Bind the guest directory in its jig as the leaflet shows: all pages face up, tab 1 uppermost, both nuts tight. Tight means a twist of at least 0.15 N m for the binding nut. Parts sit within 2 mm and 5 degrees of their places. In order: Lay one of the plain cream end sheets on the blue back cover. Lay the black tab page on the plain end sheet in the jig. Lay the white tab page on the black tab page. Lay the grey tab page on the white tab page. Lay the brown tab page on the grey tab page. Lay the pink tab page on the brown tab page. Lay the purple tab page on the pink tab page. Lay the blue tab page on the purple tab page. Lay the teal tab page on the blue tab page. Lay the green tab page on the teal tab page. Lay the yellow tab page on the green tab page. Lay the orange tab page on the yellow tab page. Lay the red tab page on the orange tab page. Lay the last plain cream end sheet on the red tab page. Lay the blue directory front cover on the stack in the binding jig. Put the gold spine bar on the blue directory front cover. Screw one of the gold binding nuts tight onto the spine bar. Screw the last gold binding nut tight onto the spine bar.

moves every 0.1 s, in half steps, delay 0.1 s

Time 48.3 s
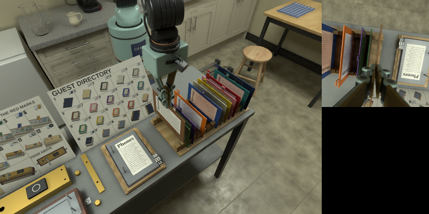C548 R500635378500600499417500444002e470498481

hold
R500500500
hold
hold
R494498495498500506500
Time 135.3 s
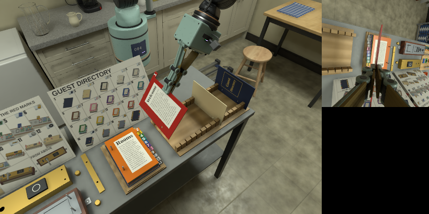C548 R500619379451581467433441455002e492492496

R437558454483500523500
R437562454483500523500
R437564454483498523500
R440562457483498523500
R443560459485498521500
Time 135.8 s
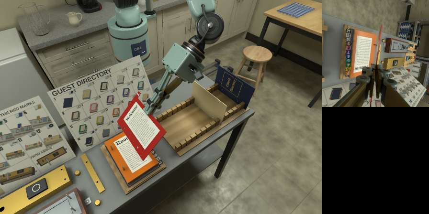C548 R483634366437566458446425463002e494505484

R453554468489498517500
R468546478491498511500
R485540490495498506500
R495538496
R500528500
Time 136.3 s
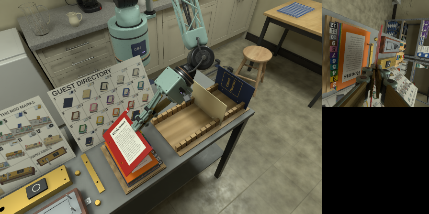C548 R472648359430553453456416470002e495519474

R502518501
R503512500
R501510498
R500510500
R500508500500500500524
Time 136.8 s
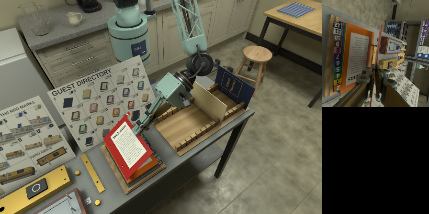C548 R472653359430553452457415470002e496522472

hold
hold
hold
hold
hold
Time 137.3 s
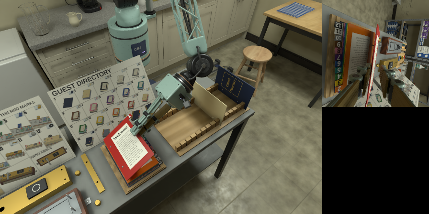C548 R472654359430553452457415470030e497523471

R499500502501500498500
R499508502502500494500
R500514500506500490500
R500518500509500486500
R500518500511500483500
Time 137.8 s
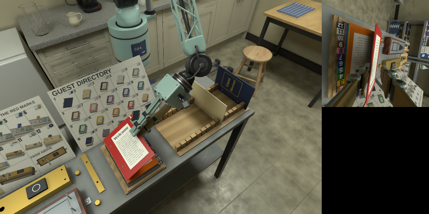C548 R472656359432556453453417468030e495522471

R500516500511500483500
R498516499513500482500
R498514499512500479500
R498512499512500479500
R496512499514498478500
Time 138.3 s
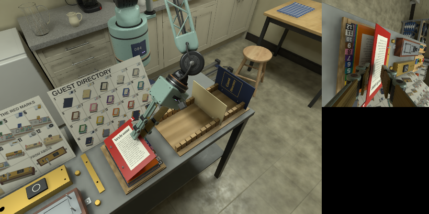C548 R472660359441570460442429461030e489519471

R497512497515498479500
R497510497514500480500
R498516499512500479500
R499520502511500481500
R503520503509500484500
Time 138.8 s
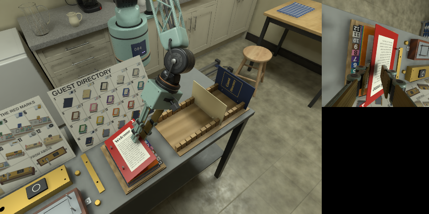C548 R472664358454583469431445453030e481517469

R507520504509500486500
R512516508509500486500
R515510510510500485500
R517504511509498486500
R509502508505500491500
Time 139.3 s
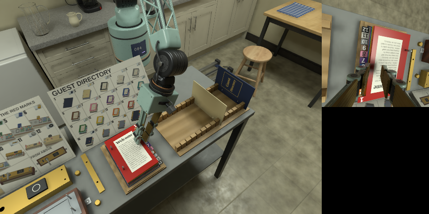C548 R474668360465591477425458449030e476517467

hold
hold
R500500500
R502496501501498498500
R503480500505498494500
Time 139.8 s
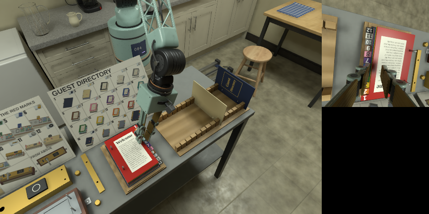C548 R475668361469593479423462448030e475517468

R505460504508500488480
R514438509513502482500
R524424518517500477500
R538418527516500475500
R551422538518500476500
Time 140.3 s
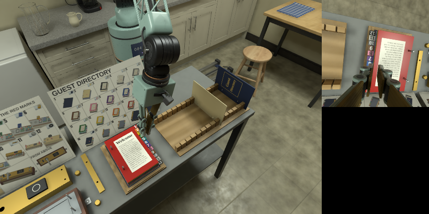C548 R478656363480597486420475445010e470510471

R563426543517500477500
R568434547515500479500
R574450555514500483500
R583468557510500488500
R587486558
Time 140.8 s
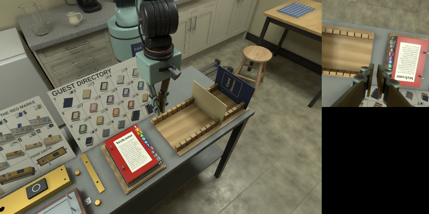C548 R495638375497600497418496443010e469500479

R587494561
R587500561
R587500561
R587500561504500498500
R589500559
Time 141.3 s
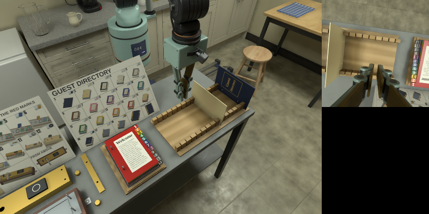C548 R518636391499600498418498444010e480495488

R586500560
R586500560
R584502558
R578508553
R550530534
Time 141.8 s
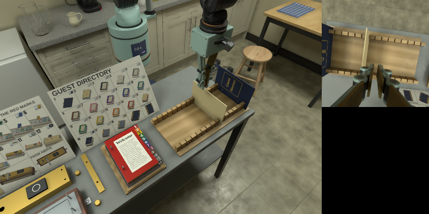C548 R542636407499600499417499444010e492492497

R521550515
R503558503
R498552499
R498544499
R500536500
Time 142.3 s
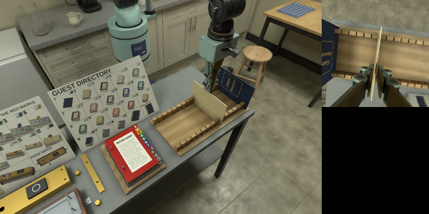C548 R548647412499600500418500443010e498497495

R500520500
hold
hold
hold
R500500500500500500490
hold
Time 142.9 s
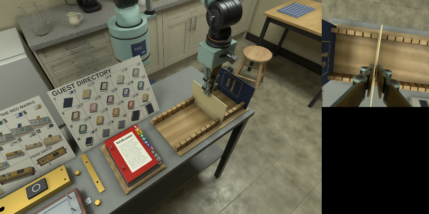C548 R548652411500600500418500443010e499499493

hold
hold
hold
hold
R502496501
R502480501
